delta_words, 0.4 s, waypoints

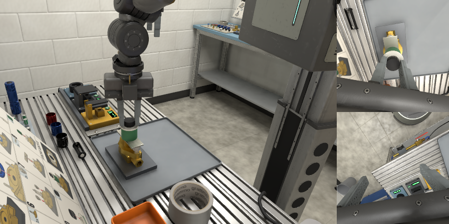R -47 195 1011, 0 100 0, 29 0 -96, 110. L -79 333 558, 0 100 0, 98 0 21, 27. Base. Camera 1325, 3 48 88, 100 -6 0

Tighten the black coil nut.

R right 0 L left 1 away 1 tipaway 0 open 13 B500500500
